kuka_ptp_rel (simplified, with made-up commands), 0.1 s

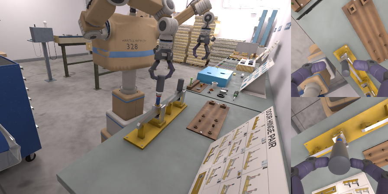R joints 124 7 -114 96 -68 31 106, 384 -112 1078, 0 -1 -100, 32 95 -1, 33, tips 0 -25 130, 0 24 130. L joints 142 36 -125 112 -74 36 -42, 355 291 1140, 0 0 -100, 93 -36 0, 46, tips 0 32 130, 0 -31 131. Torso joints 564. Base. Camera 829 -672 1311, -63 65 -42, 69 72 8

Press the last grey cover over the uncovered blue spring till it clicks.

R: PTP_REL {A1 -0.59, A2 -0.03, A3 -0.08, A4 0.21, A5 0.23, A6 -0.69, A7 0.26}
R: GRIP(18.0)
L: GRIP(46.8)
